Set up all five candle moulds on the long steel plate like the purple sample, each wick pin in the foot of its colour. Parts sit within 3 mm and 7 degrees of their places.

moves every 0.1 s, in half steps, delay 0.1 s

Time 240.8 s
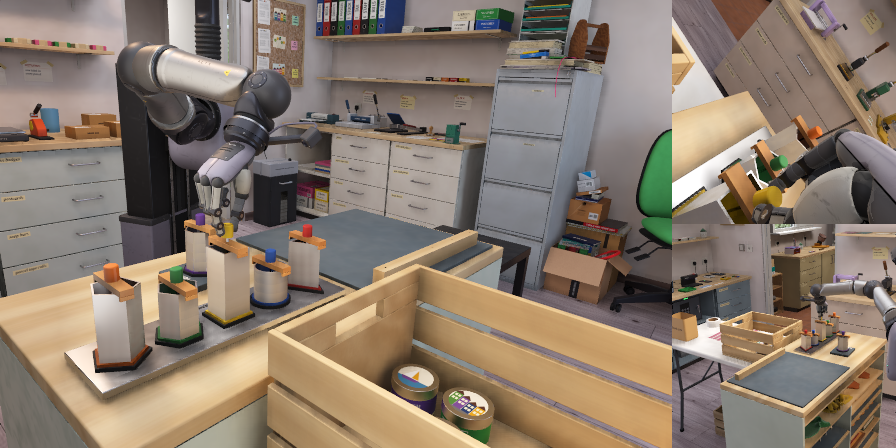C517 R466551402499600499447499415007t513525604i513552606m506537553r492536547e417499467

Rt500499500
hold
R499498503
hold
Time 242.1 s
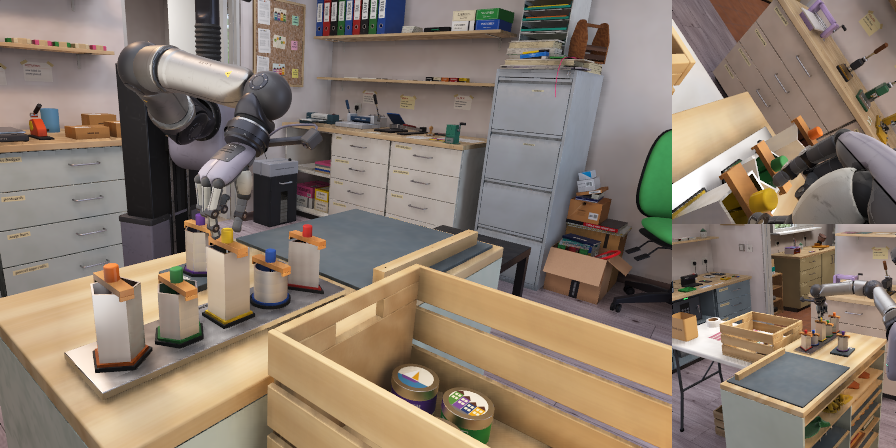C517 R466548402499600499447498415016t513519604i513559606m506536562r492534554e417497468

Re530450528
R501494502e539446534
Re546448537
Re551452540
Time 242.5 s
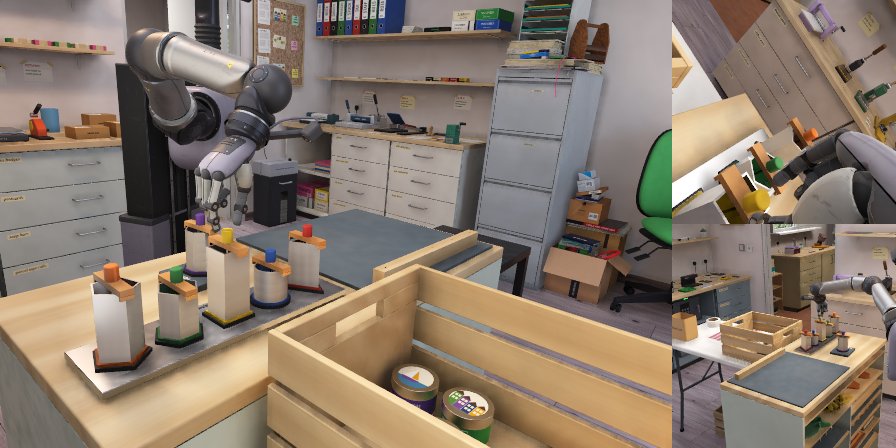C517 R466547402498600499447498415016t513520604i513560606m506536562r492534556e422489472

Re556458542
Re558464542
Re563472542
Re565480542
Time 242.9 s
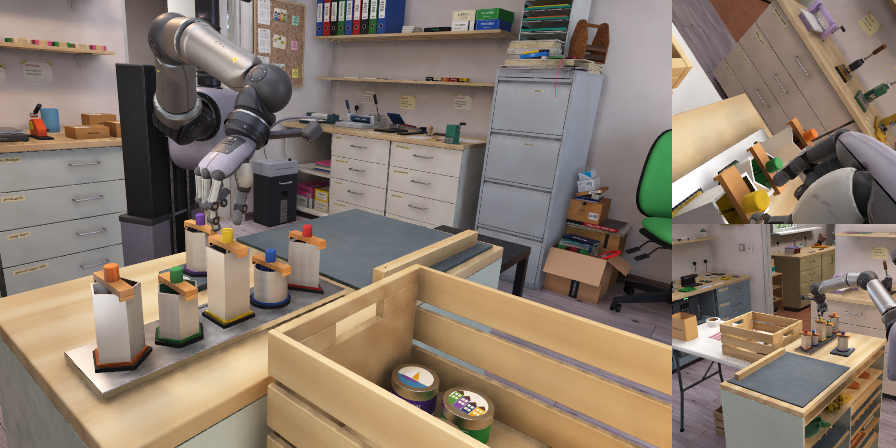C517 R466547402499600499447498415016t513520604i513560606m506536562r492534556e431483479

Re565488542
Re564494540
Re565500537
Re563506536
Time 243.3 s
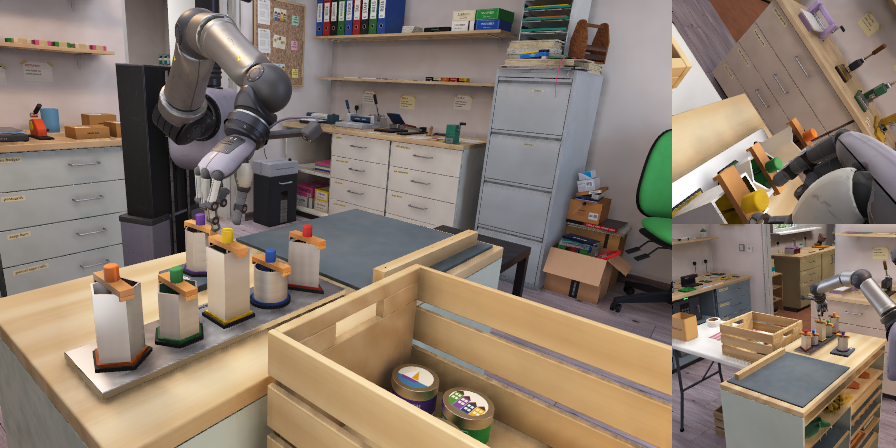C517 R466547402498600499447498415016t513520604i513560606m506536562r492534556e441481486

Re562514534
Re559520531
Re558524529
R501496502t500498500i500501500e555528526
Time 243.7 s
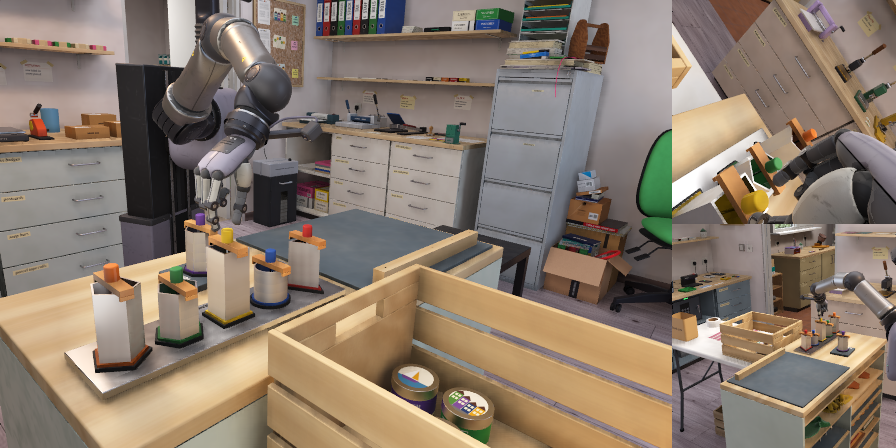C517 R466547402498600499447498415016t513520604i513560606m506536562r492534556e451484491

R499472509t500490500i500510500e539510527
R494438519t500482500i500518500e515484531
R479420551501500497500t500476500i500523499e496448558
R461422591i500517499e486422591
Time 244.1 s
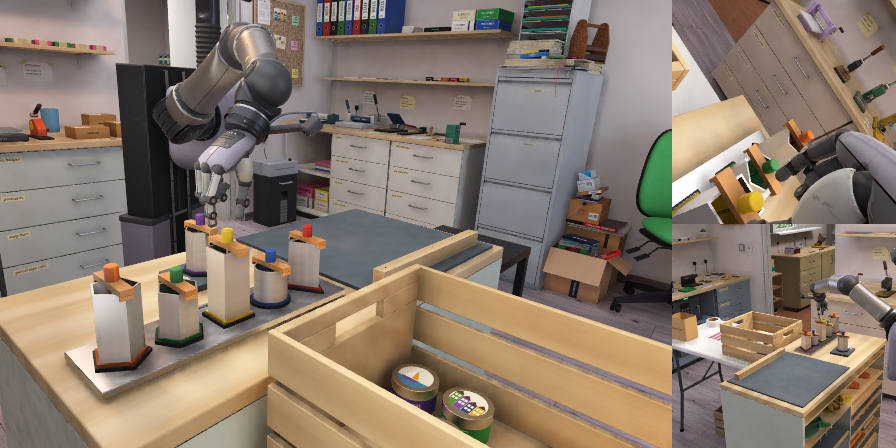C517 R465541404499600499447498415042t513503605i513577606m506536562r492534556e455483496

R450444622t500490499
R444468635
R451486618502500499500
R460496589
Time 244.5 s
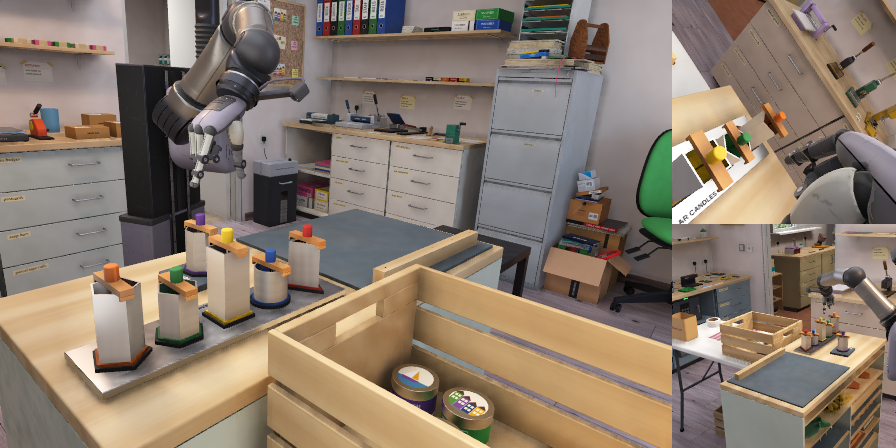C517 R458534420500600499447499415056t513493604i513586605m506536562r492534556e453470515

R476500554
R489500529
hold
hold
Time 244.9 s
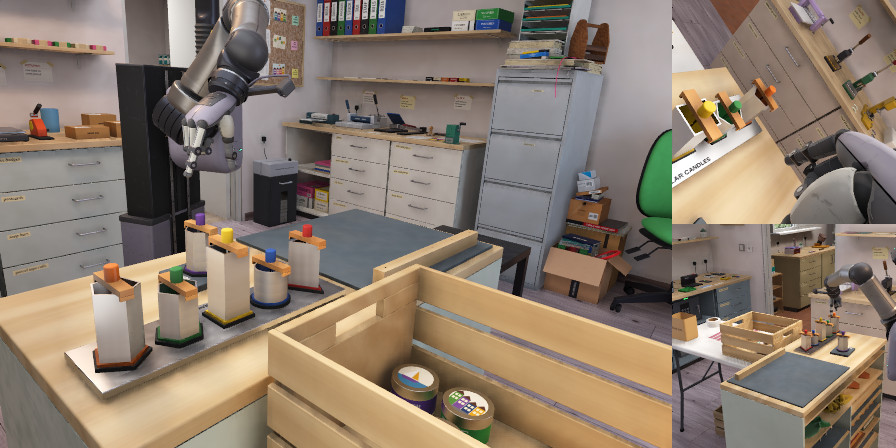C517 R454534429500600500447500415056t513493604i513586605m506536562r492534556e451468521

hold
R499498503
hold
hold
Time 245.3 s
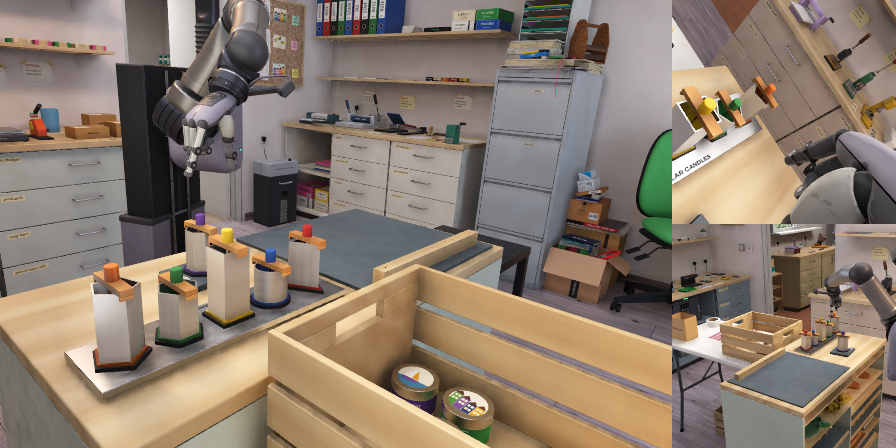C517 R454534429500600500447500415056t513493604i513586605m506536562r492534556e451468521

hold
hold
hold
hold
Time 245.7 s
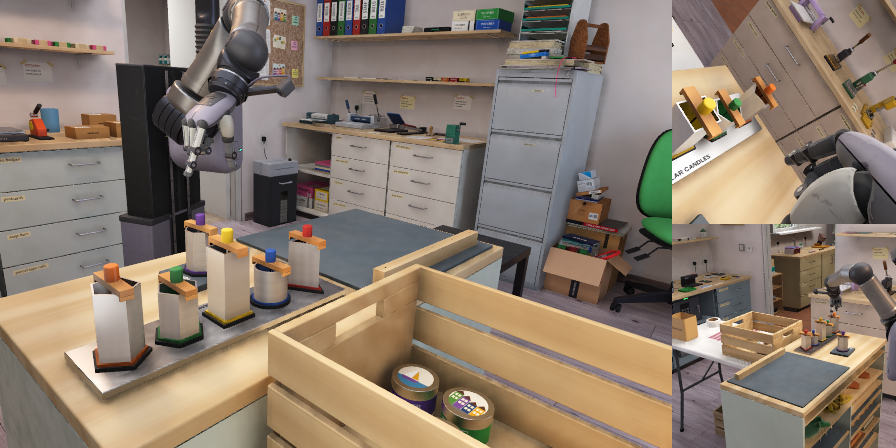C517 R454534429500600500447500415056t513493604i513586605m506536562r492534556e451468521

done
